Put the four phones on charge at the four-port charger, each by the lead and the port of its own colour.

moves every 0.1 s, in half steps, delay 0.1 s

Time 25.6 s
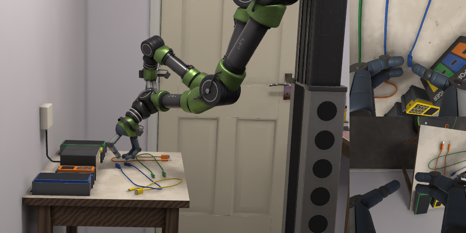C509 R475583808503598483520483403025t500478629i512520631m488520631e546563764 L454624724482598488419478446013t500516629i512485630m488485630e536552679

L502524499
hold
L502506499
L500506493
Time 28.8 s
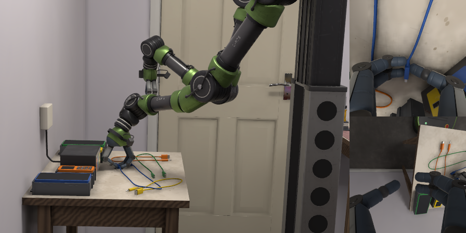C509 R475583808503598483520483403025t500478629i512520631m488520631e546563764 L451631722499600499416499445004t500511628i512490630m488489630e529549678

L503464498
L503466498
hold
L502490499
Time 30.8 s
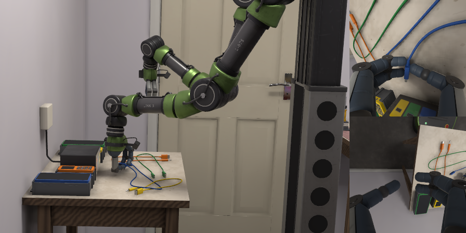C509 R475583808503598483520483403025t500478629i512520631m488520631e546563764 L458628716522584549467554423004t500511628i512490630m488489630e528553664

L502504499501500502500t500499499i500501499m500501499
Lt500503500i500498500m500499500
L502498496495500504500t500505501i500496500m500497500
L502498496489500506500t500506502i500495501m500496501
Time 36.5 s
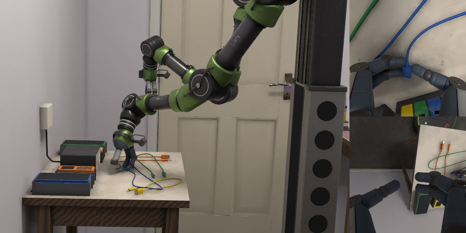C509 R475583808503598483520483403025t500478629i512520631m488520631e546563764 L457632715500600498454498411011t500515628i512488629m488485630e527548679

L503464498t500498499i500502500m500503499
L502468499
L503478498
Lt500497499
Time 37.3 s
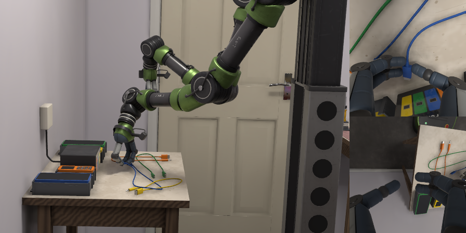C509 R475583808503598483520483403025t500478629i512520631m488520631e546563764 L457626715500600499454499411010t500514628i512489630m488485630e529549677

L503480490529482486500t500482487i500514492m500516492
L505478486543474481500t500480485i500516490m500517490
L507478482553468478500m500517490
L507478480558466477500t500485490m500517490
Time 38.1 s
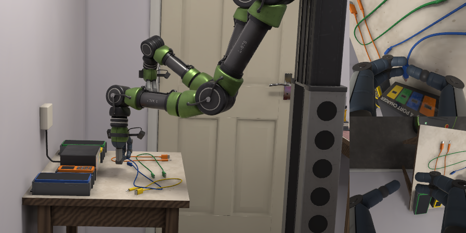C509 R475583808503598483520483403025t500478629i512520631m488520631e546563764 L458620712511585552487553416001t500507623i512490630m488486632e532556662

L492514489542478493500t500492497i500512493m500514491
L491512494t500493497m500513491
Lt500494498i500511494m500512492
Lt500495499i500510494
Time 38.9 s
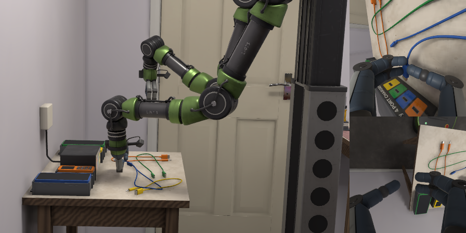C509 R475583808503598483520483403025t500478629i512520631m488520631e546563764 L456622711507570571499571430002t500507624i512490631m488486633e534558655

L496500498504498499500i500507496m500509494
L488500497510498497500
L475500496521498495500t500497500
L458502494532498493500
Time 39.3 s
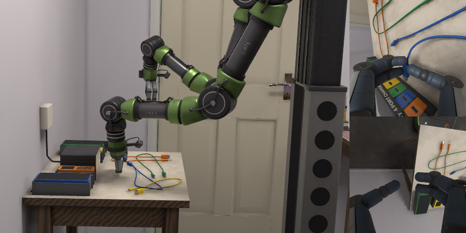C509 R475583808503598483520483403025t500478629i512520631m488520631e546563764 L455622711507568573501573432002t500507625i512490631m488486633e533557655

L451500494534496492500t500498500i500506496m500508495
L452500493526496495500t500498500
L461498494515498496500
L469498495m500507495
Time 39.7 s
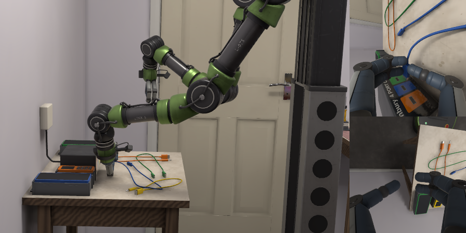C509 R475583808503598483520483403025t500478629i512520631m488520631e546563764 L447622711508554584505584446002t500508626i512490632m488486633e523553654

L478498497t500499501i500505497
L484498499
L487496500
L488496497m500507496
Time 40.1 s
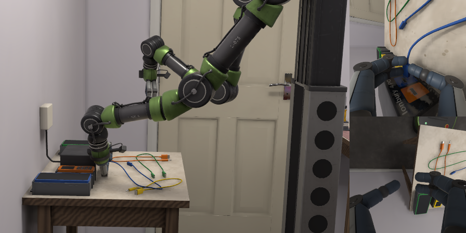C509 R475583808503598483520483403025t500478629i512520631m488520631e546563764 L443622710509552585505585447003t500509627i512491632m488486633e517549654

L488496497
L488496497m500506496
Lt500498499i500503498
Lt500498499i500502499
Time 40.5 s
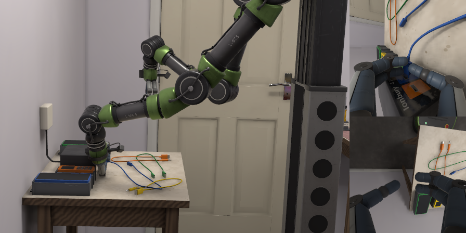C509 R475583808503598483520483403025t500478629i512520631m488520631e546563764 L441622710509552585505585447004t500510628i512492630m488486633e515547655

hold
Lm500505496
hold
hold
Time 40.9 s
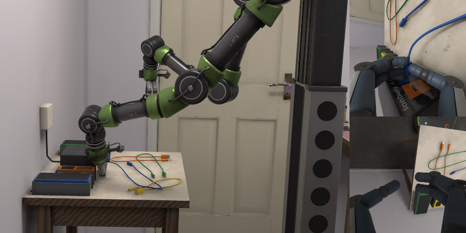C509 R475583808503598483520483403025t500478629i512520631m488520631e546563764 L441622710509552585505585447004t500510628i512492630m488486633e514547655

L496496498
L500496497
L507498500
L516500498m500504498
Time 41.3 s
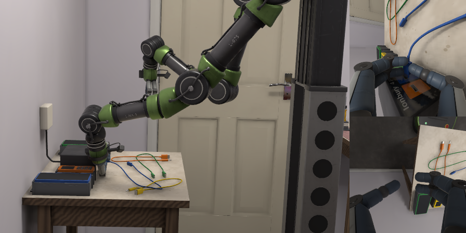C509 R475583808503598483520483403025t500478629i512520631m488520631e546563764 L441622710509552585505585447002t500510628i512492631m488489630e515547655

L532500499m500502500
L544498499t500500501i500499500
L553498501t500502502i500497501m500500501
L556498501m500499501
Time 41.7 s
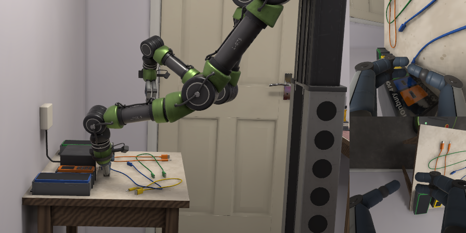C509 R475583808503598483520483403025t500478629i512520631m488520631e546563764 L446622710508553585505585447000t500508628i512493630m488491630e520551654

L547498500t500502501
L534500499
L519500498
hold
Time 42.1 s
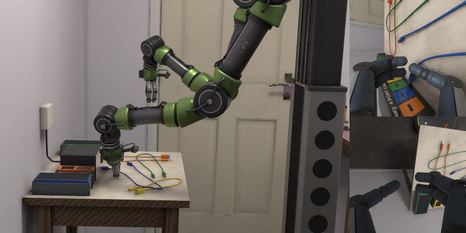C509 R475583808503598483520483403025t500478629i512520631m488520631e546563764 L453622711508553585505585447003t500510629i512491630m488491630e529556653

L504498499
hold
hold
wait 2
L497496500490502500500t500505500i500495500m500495500
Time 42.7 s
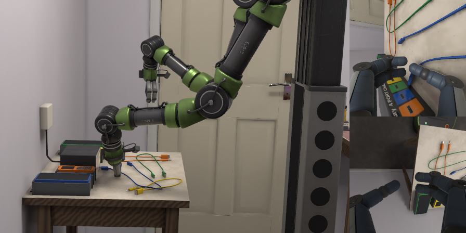C509 R475583808503598483520483403025t500478629i512520631m488520631e546563764 L454622711508552585505585447003t500511629i512491630m488491631e530556653

L492492503477506502500
L485486506458510507500
L478482511440514510500
L475478513430516512500
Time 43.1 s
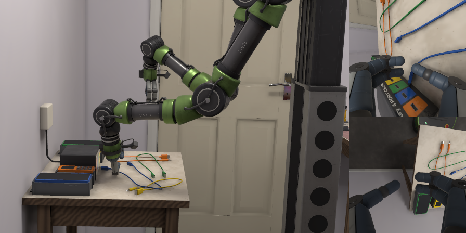C509 R475583808503598483520483403025t500478629i512520631m488520631e546563764 L452621711510565575501575434012t500515629i512486630m488486631e528555655

L472478516426516515500
L474478515425518516500
L474480515426518518500
L474480515426518518500
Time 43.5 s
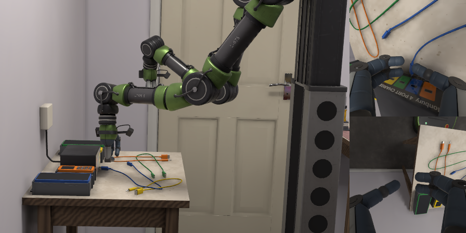C509 R475583808503598483520483403025t500478629i512520631m488520631e546563764 L447619713510591540489541409013t500516629i512486631m488486631e521549666

L476482515430516520500
L481482512442514519500
L487486510456510515500
L492492503474506509500
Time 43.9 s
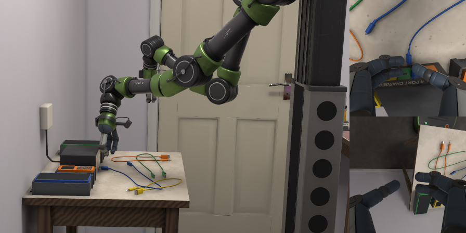C509 R475583808503598483520483403025t500478629i512520631m488520631e546563764 L443617715502600501478502403013t500516629i512486631m488486631e515538681

hold
L502498496
hold
hold
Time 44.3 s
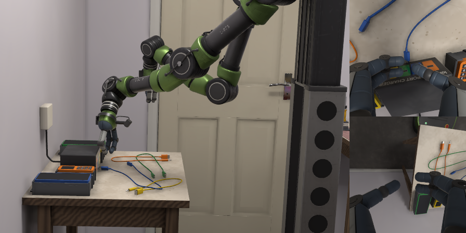C509 R475583808503598483520483403025t500478629i512520631m488520631e546563764 L442616715499600493476493403013t500516629i512486631m488486631e512532686

hold
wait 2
L505496496
hold
hold
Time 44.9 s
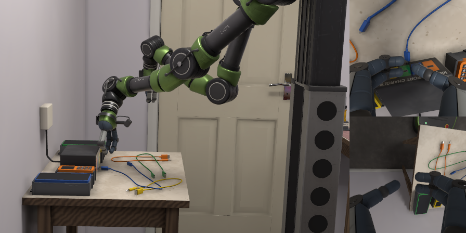C509 R475583808503598483520483403025t500478629i512520631m488520631e546563764 L442616715499600493476493403013t500516629i512486631m488486631e512532686

L503498498
hold
hold
hold
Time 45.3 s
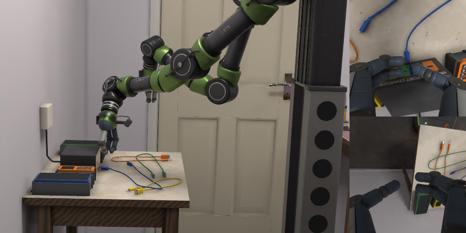C509 R475583808503598483520483403025t500478629i512520631m488520631e546563764 L442616715499600493476493403013t500516629i512486631m488486631e512533686

L502498496
L504498492 B500498500
L504498489 B501496500
L506498485 B501494500
L505498484 B502493500
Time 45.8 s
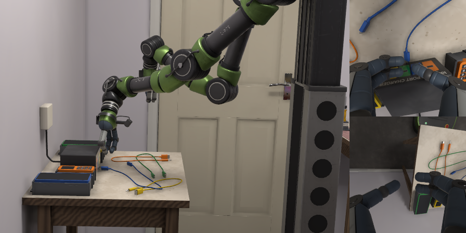C509 R475583809503599483520483403025t500478629i512520631m488520631e546563765 L442616715499600494476493403013t500516629i512486631m488486631e513533686

L506498478 B502491501
L508498474 B502490501
L510498470 B502488500
L511498467498502501500 B502487500
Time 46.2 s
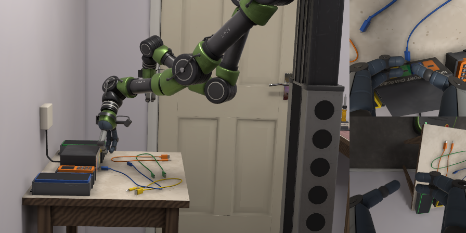C509 R473583813503598483520483404025t500478629i512520631m488520631e545563769 L442616715499600494476493403013t500516629i512486631m488486631e514537687

L511498464 B503486501
L510500463 B503485501
L510498460 B503484500
L510498460 B503484500
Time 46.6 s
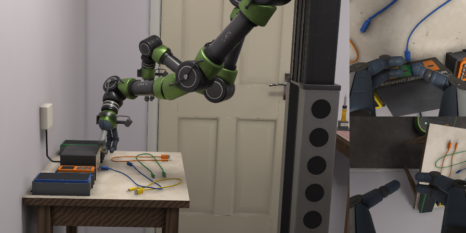C509 R472583818503598483520483404025t500478629i512520631m488520631e543563775 L442616715498600493475493403013t500516629i512486631m488486631e517543688

L512498459 B503484501
L512498459 B503484501
L512498459 B503485501
L510500460 B503485500
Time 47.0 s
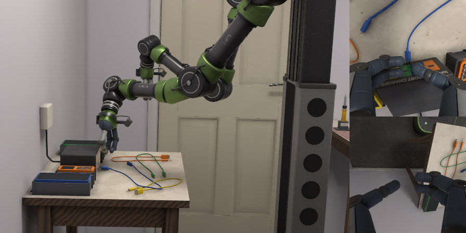C509 R471583825503598483520483404025t500478629i512520631m488520631e542563781 L442616716499600493476493403013t500516629i512486631m488486631e519548690

L510498463 B503485500
L510500466 B503486501
L509498468 B503488501
L509500469 B502489500
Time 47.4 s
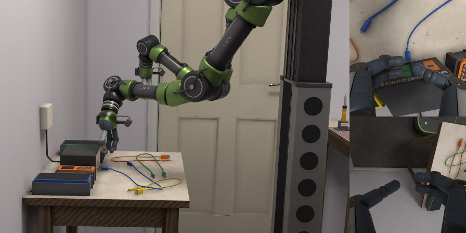C509 R469583831503598483520483404025t500478629i512520631m488520631e540563788 L442616716498600493476493403013t500516629i512486631m488486631e521551692

L509498471 B502490500
L509498476 B502492501
L506498481 B501494500
L504498485 B501495500
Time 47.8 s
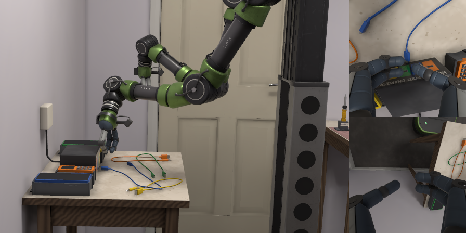C509 R468583835503598483520483404025t500478629i512520631m488520631e539563792 L442616715499600493476493403013t500516629i512486631m488486631e523553694

hold
hold
L502500496
hold
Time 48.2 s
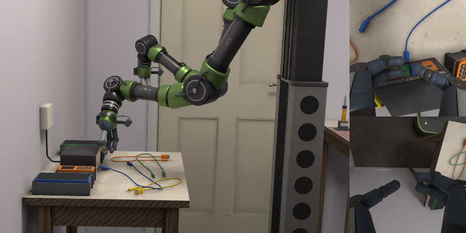C509 R467583837503598483520483404025t500478629i512520631m488520631e539563793 L442616715499600493476493403013t500516629i512486631m488486631e523554694

hold
hold
hold
L501504502496496501500
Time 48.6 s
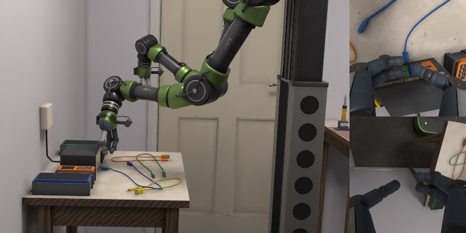C509 R467583836503598483520483404025t500478629i512520631m488520631e539563793 L442616714499600493476493403013t500516629i512486631m488486631e523554694

L502512503491490501500
L501524509482482503500
L502534513478476504500
L501540514479478505500
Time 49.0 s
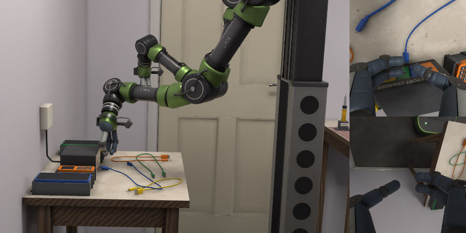C509 R467583836503598483520483404025t500478629i512520631m488520631e539563793 L442618715498599488481488403013t500516629i512486631m488486631e521552696

L501540509485482503500
L502532503
L503524500
L503518498
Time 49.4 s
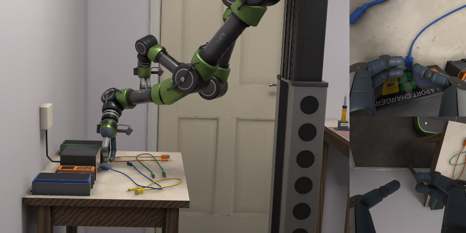C509 R467583837503598483520483404025t500478629i512520631m488520631e539563793 L442625717499597478492478403013t500516629i512486631m488486631e514545703

L503516498
L503510498
L500506497
L501508492
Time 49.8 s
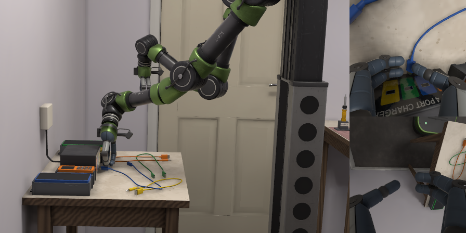C509 R467583836503598483520483404025t500478629i512520631m488520631e539563793 L442628717499597478493478403013t500516629i512486631m488486631e512544704

L501510487
L502512486
L502514486503500500500
L502510489514500499500
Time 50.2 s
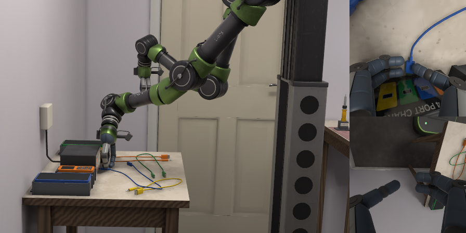C509 R467583836503598483520483404025t500478629i512520631m488520631e539563793 L442630715499597478493478403013t500516629i512486631m488486631e511543704

L503508490529500499500
L502508493538500497500
L504510495539500496500t500503501i500497500m500497500
L504510495523500498500t500504502
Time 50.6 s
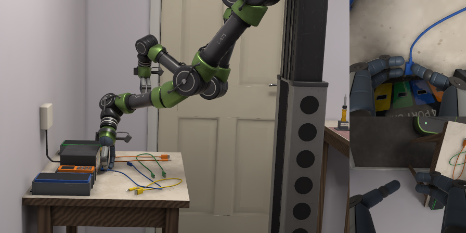C509 R467583836503598483520483404025t500478629i512520631m488520631e539563793 L442630715499599490493490401012t500515628i512486631m488486631e515548698

L504512495507500500500t500505503m500498500
Lt500505504
L503506498t500504504
Lt500503502i500504500m500504500
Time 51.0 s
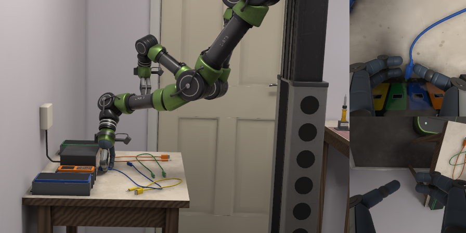C509 R467583836503598483520483404025t500478629i512520631m488520631e539563793 L442631714500600499493499400017t500518628i512483630m488483630e517550695

Lt500502501i500505500m500505500
Lt500501500i500505500m500505500
Li500502500m500502500
Lt500499500m500500499
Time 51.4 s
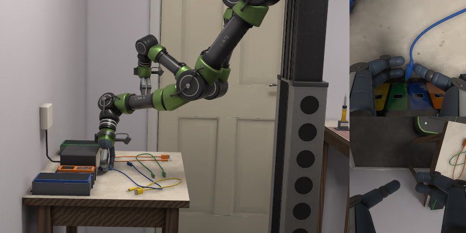C509 R467583836503598483520483404025t500478629i512520631m488520631e539563793 L442631714500600498493498400013t500518628i512487630m488487630e517550695

Lt500497499i500500499m500500499
hold
L503498498i500501500m500501500
L503492498i500501500
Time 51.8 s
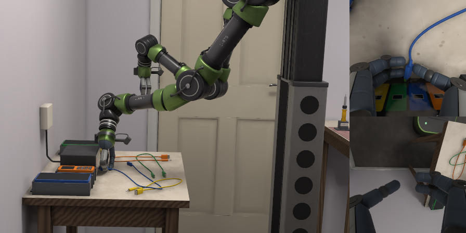C509 R467583836503598483520483404025t500478629i512520631m488520631e539563793 L442632714500600498493498400011t500516627i512488629m488488629e517550695

L503484498t500498500m500502500
L502476499i500501499
L502468499
L502464499t500498500i500502500m500502500
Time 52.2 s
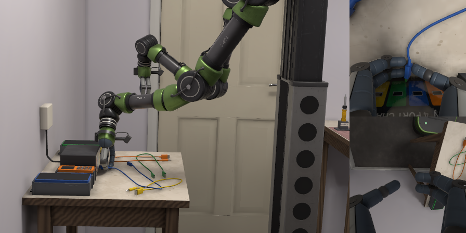C509 R467583836503598483520483404025t500478629i512520631m488520631e539563793 L442630714500600499493498400008t500514627i512489629m488489630e518551695

L502472499
hold
Lt500498500i500502500m500502499
Lt500499500i500501500
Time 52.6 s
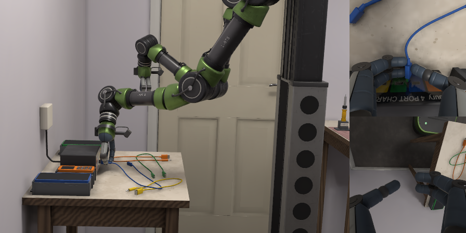C509 R467583836503598483520483404025t500478629i512520631m488520631e539563793 L442625714500600499493499400006t500513628i512490629m488490630e519552694

Lm500501500
hold
L509500499498502501500
L518500497496502501500i500501500
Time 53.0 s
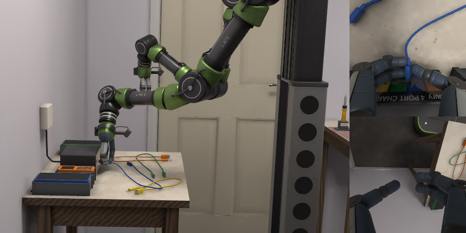C509 R467583836503598483520483404025t500478629i512520631m488520631e539563793 L442625714500600498493498400005t500513628i512491630m488490630e519552694

L532504496491504501500
L547506493488506501500t500499500
L557510493486508501500
L561514492484510502500m500502500
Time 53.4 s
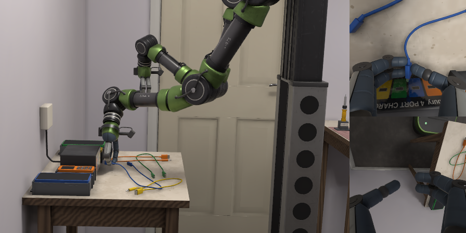C509 R467583836503598483520483404025t500478629i512520631m488520631e539563793 L446626714499600494490494401005t500513628i512491630m488490630e523554694

L550518493487508502500t500498499
L534520495m500502499
L516520495i500502499
L506516498
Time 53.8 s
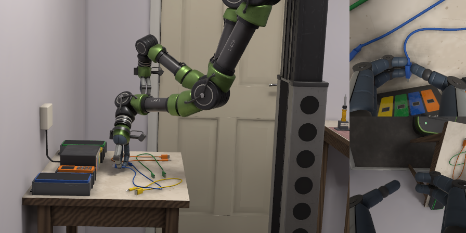C509 R467583836503598483520483404025t500478629i512520631m488520631e539563793 L455629712498599487486486402005t500513628i512491630m488491630e530557692

L502512499t500499500i500501500m500500499
Lt500503500i500496500m500495500
L503500500502500499500t500507501i500490501m500490501
L504500502504500499500t500508501i500489501m500490501
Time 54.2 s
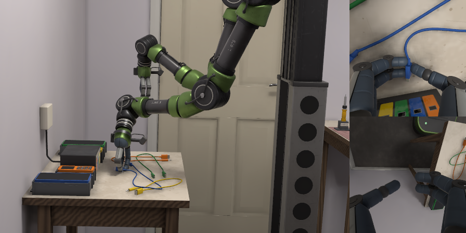C509 R467583836503598483520483404025t500478629i512520631m488520631e539563793 L455631712498599486486486402006t500513628i512491630m488490630e530557693

L502498503509500499500t500506501m500492501
L504500505513500498500i500494500m500494500
L502500503516500498500i500495500m500495500
L502500503516500498500i500498500
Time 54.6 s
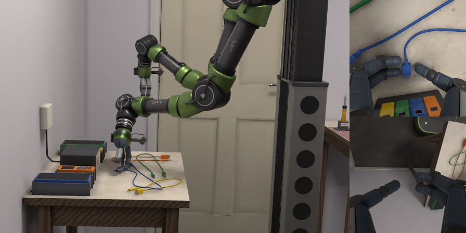C509 R467583836503598483520483404025t500478629i512520631m488520631e539563793 L455631713499600491486490401023t500521629i512480630m488481630e530557692

L501500502512500499500i500500501m500499500
Li500501500m500501500
Lm500502500
Li500501500
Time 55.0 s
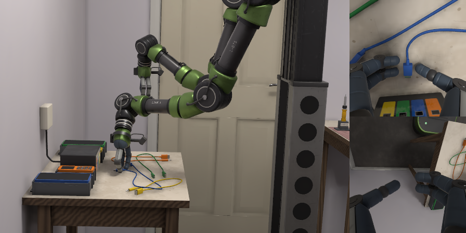C509 R467583836503598483520483404025t500478629i512520631m488520631e539563793 L455631714500600498486498401026t500521629i512479631m488478630e531558690

hold
hold
L502504499502490499500
L502506499502480499500
L502508499502480499500
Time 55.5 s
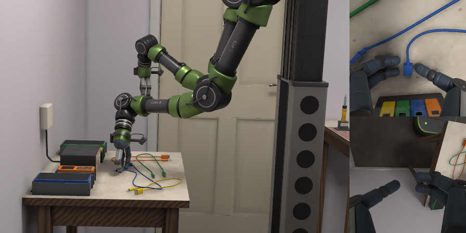C509 R467583836503598483520483404025t500478629i512520631m488520631e539563793 L455631714500600498488498401025t500521629i512479631m488480630e531558690

hold
hold
Lt500496501i500505500m500505500
hold
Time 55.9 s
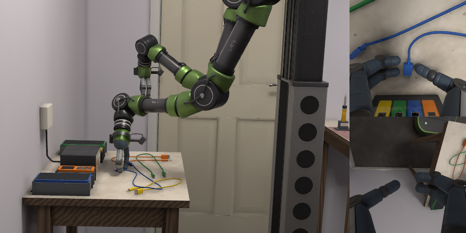C509 R467583836503598483520483404025t500478629i512520631m488520631e539563793 L455631714500600498495498400024t500521629i512480630m488480630e529557691

Li500505500
Lt500496501i500505500m500505500
Lt500496501i500505500m500505500
Li500505500
